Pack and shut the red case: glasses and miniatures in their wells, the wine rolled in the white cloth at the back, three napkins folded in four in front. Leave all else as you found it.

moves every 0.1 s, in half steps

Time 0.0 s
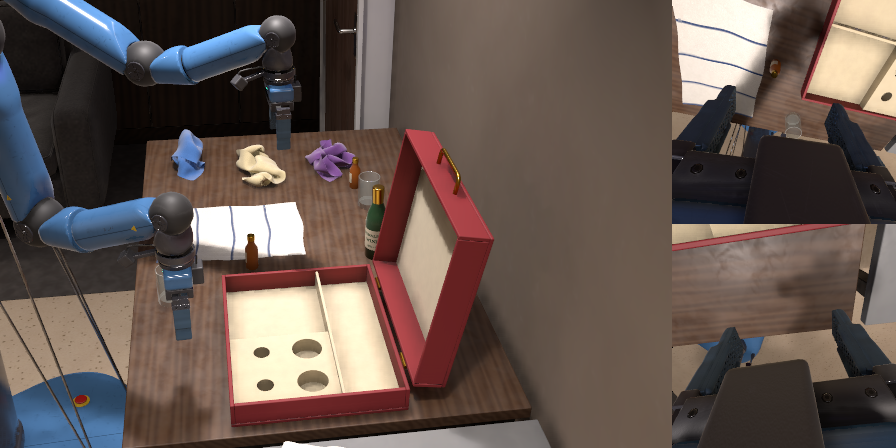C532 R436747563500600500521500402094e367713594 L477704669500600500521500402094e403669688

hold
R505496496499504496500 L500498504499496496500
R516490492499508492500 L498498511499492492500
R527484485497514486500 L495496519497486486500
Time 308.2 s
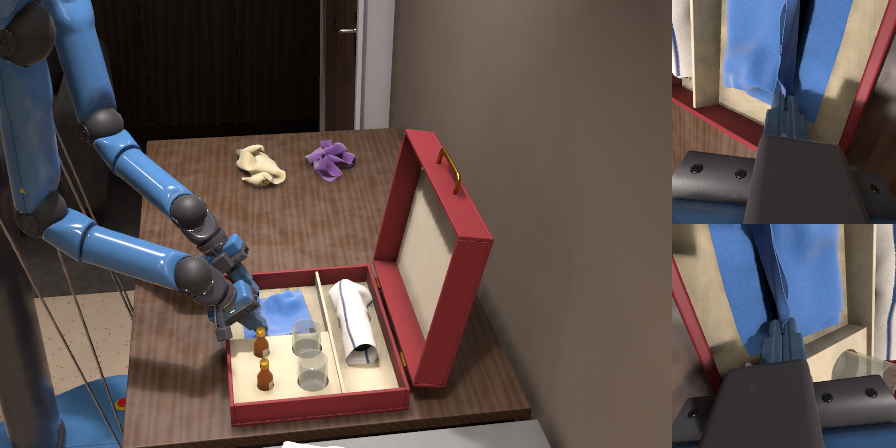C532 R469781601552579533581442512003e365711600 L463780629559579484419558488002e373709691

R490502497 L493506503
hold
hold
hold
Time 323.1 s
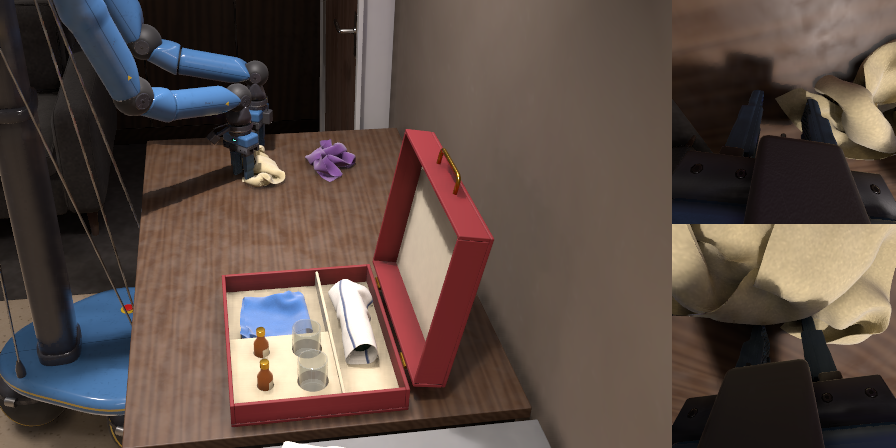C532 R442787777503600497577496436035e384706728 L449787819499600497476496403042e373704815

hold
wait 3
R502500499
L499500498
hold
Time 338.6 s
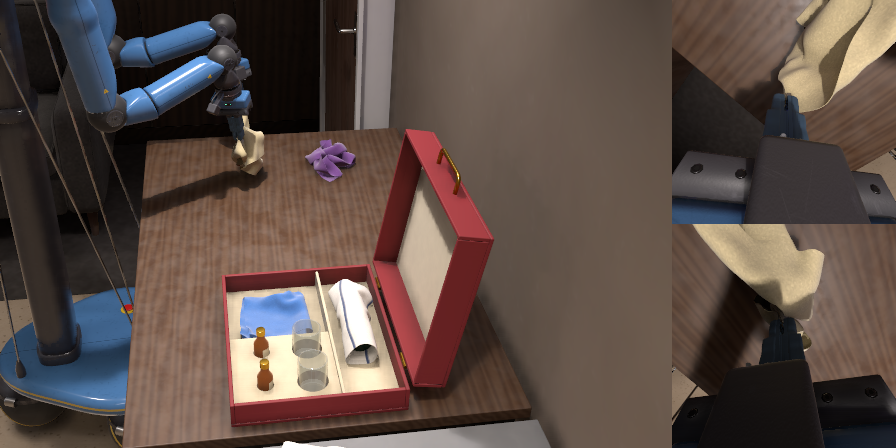C532 R442751766513598513598489481002e371711714 L437751816518598493425509434001e350711813

R493438483505478490500 L478438498499530487500
R493438488504478488500 L480438499501528487500
R493438488503480486500 L480438499502524484500
R493438488503480486500 L480438499502524484500
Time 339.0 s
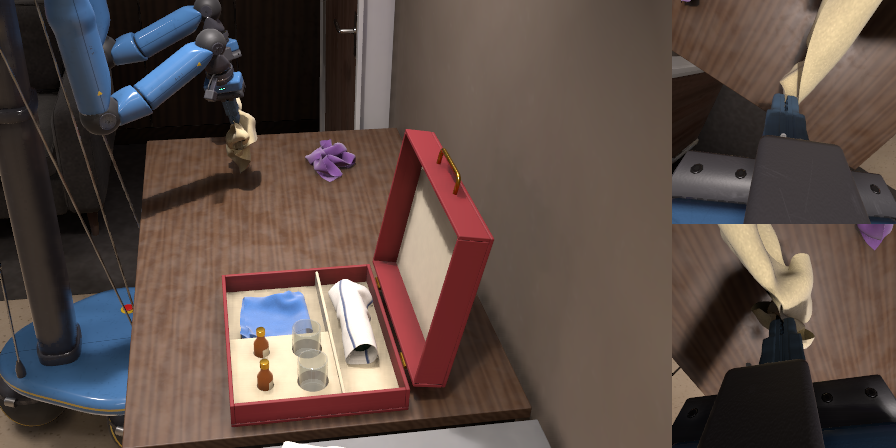C532 R440737763520596519598480497002e367711711 L433737816527596490415519451001e344711813

R494436490503480486500 L480438499502524484500
R494436490502480484500 L482438498502524484500
R494438490502480484500 L482438498502524484500
R491438488503480486500 L482436498502524484500
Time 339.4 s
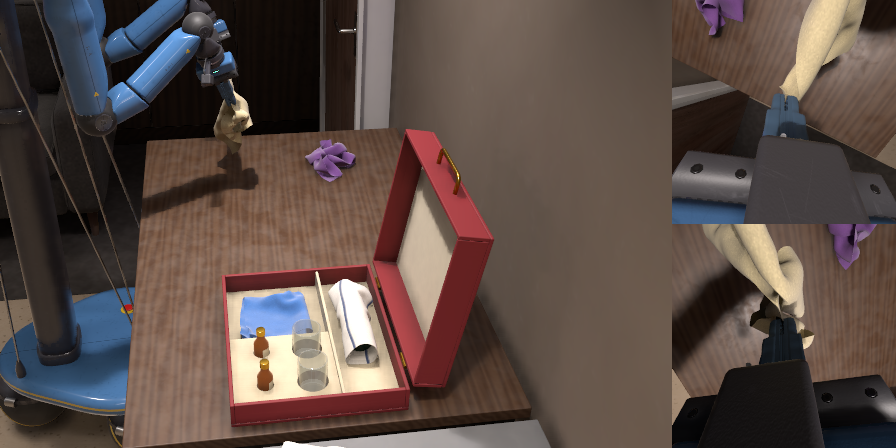C532 R439723761528593525594468511002e366711710 L429723816537592486410531468001e340711813

R492440490503482486500 L481438496502524484500
R495452491502486489500 L484452498502520489500
R496466495502490493500 L491468499502514493500
R499484498500494496500 L496484501500506496500
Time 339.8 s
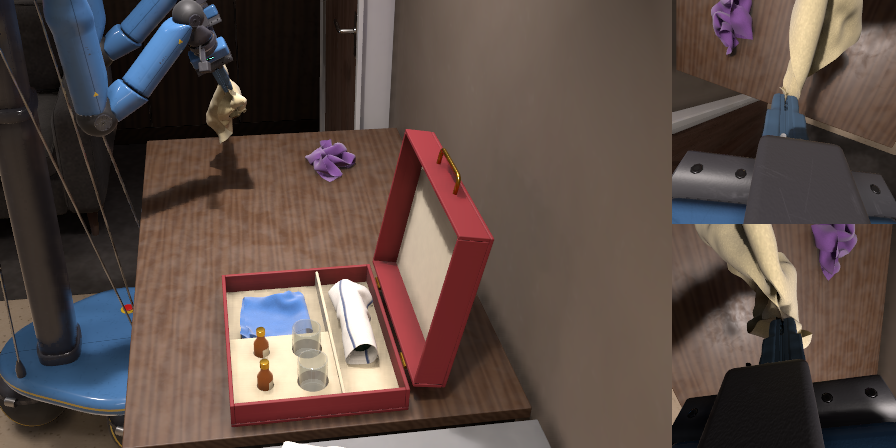C532 R438714759532590529590461519002e366711710 L426714815542589482410538480001e340711813

hold
R500500500 L500500500
hold
hold
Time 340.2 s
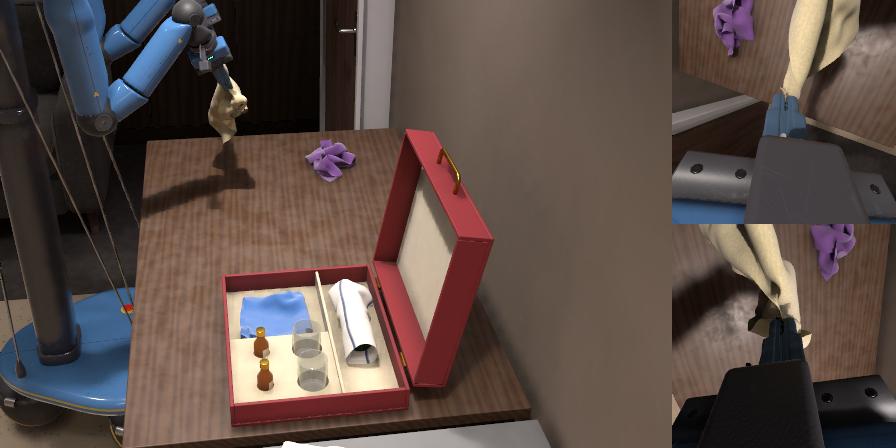C532 R438713759533590529590461520002e366711710 L426713816542589482410539480001e340711813

hold
hold
hold
hold
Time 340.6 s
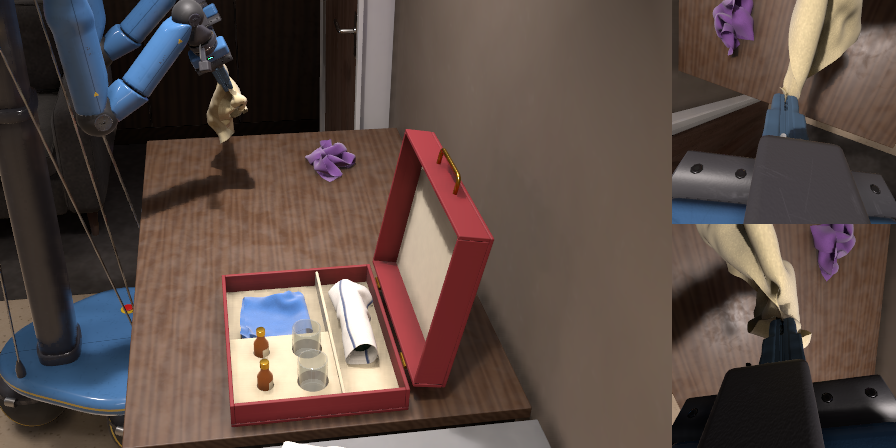C532 R438713759533590529590461520002e366711710 L426713816542589482410539480001e340711813

hold
hold
hold
hold
hold
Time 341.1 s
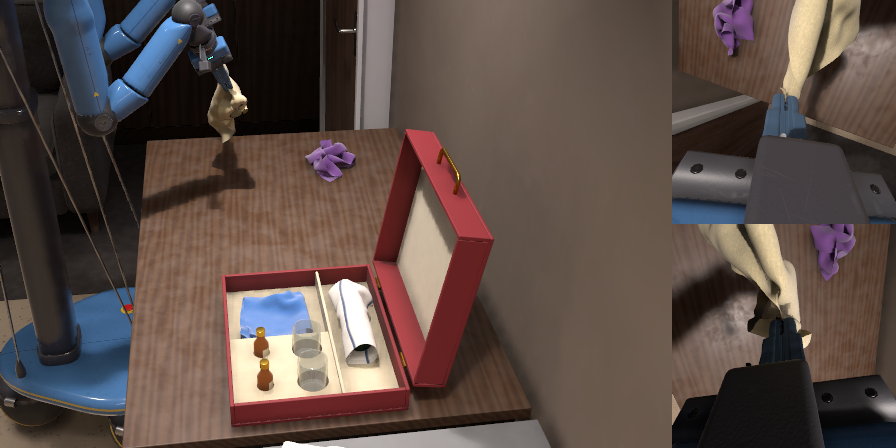C532 R438713759533590529590461520002e366711710 L426713816542589482410539480001e340711813

B500498500
B500494499
B500487499
B500480499
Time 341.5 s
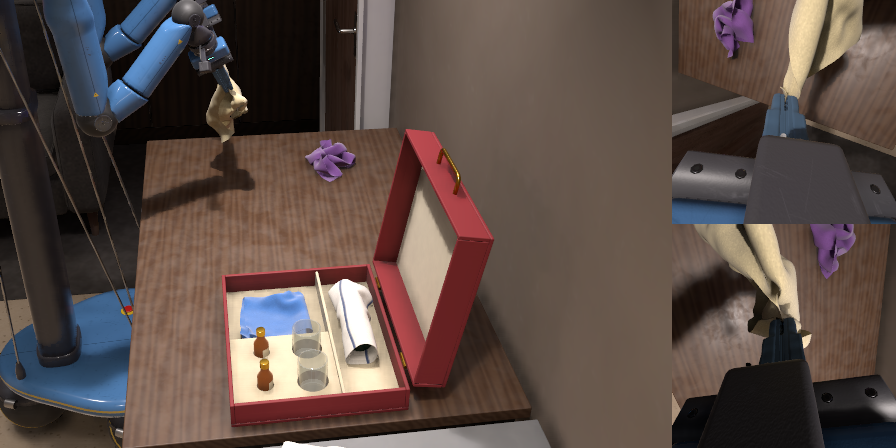C532 R438713757533590529590461520002e366711707 L426713814542589481410539480001e341711810

B500472498
B500466497
B500460497
B500456496
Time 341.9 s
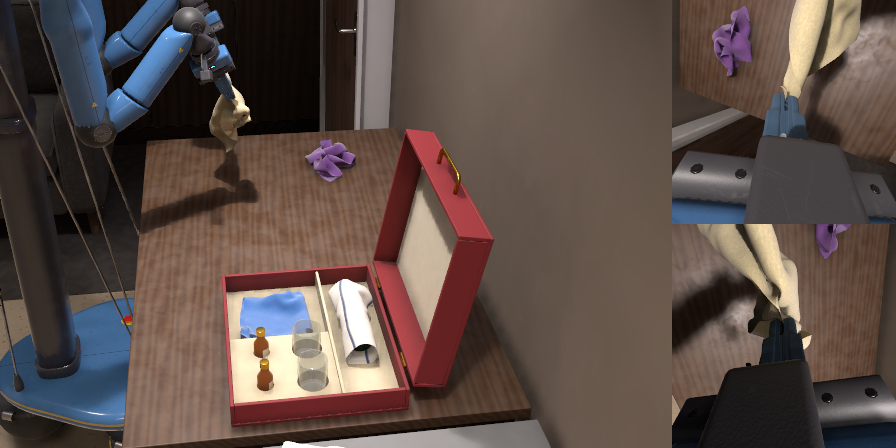C532 R441713744533590529590461519002e369711693 L429713801542589481410539481001e344711796

B500451496
B500448496
B499445496
B499442495
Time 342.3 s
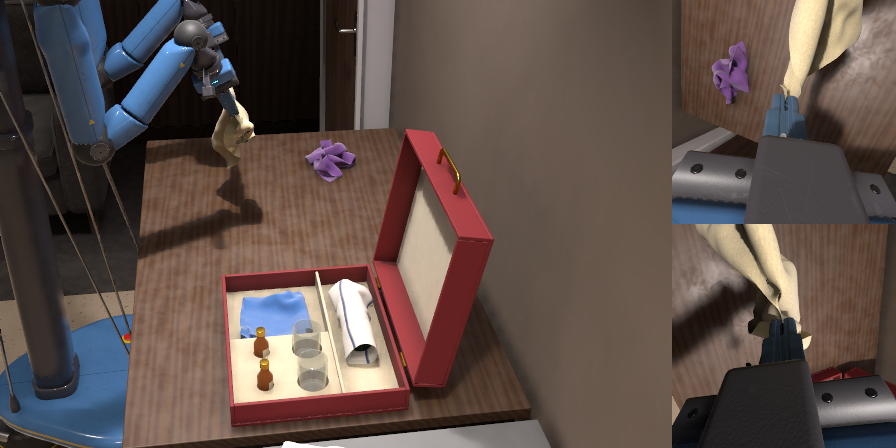C532 R446713718533590528590461518002e373711670 L435713775542589481410539482001e350711773

B500441495
B500441495
B500442496
B500444496
